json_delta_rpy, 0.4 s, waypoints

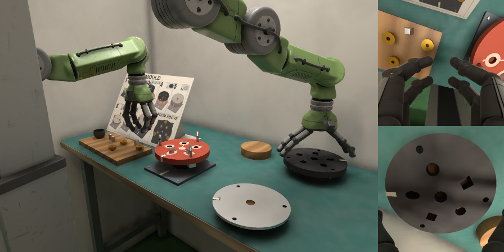R 551 -453 57, 0 0 -100, -46 89 0, 126, tips 19 -101 127, 18 102 129, -18 102 129, -18 -101 130. L 370 86 120, -1 -1 -100, 6 -100 1, 26, tips 18 21 146, 18 -21 147, -18 -20 146, -18 20 147. Base. Camera -304 -528 406, 81 50 -30, 52 -85 -2

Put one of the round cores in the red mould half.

{"right": {"position": {"x": 0.0, "y": 0.0, "z": -0.1}, "rotation": {"roll": 0.0, "pitch": 0.1, "yaw": 0.0}, "thumb": {"thumb_x": 0.0, "thumb_y": 0.1, "thumb_z": 0.0}, "index": {"index_x": 0.0, "index_y": -0.2, "index_z": 0.2}, "middle": {"middle_x": 0.0, "middle_y": 0.1, "middle_z": -0.1}, "ring": {"ring_x": 0.0, "ring_y": -1.1, "ring_z": -1.0}}, "left": {"position": {"x": 21.3, "y": 160.2, "z": -35.7}, "rotation": {"roll": 0.7, "pitch": -0.5, "yaw": 16.3}, "grip": 0.21, "thumb": {"thumb_x": 0.0, "thumb_y": 0.4, "thumb_z": -0.3}, "index": {"index_x": 0.0, "index_y": -0.8, "index_z": -0.5}, "middle": {"middle_x": 0.0, "middle_y": -0.1, "middle_z": -0.2}, "ring": {"ring_x": 0.0, "ring_y": 1.0, "ring_z": -0.2}}, "base": {"forward": 0.0, "left": -0.1, "turn_left": 0.0}}
